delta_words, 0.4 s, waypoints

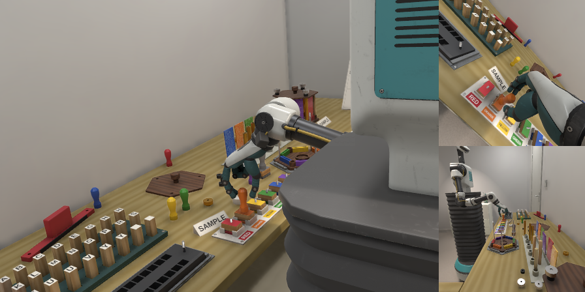R 12 462 1007, 1 100 1, -94 0 35, 32, tips 15 23 124, 24 70 125, 6 71 125, -10 41 66, -22 40 59. Base. Camera 546, -3 32 95, 99 10 0

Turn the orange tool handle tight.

R up 1 away 1 tipnear 1 ccw 51 open 1t500500500i499500500m500500500r500500500l501499501 B500500500
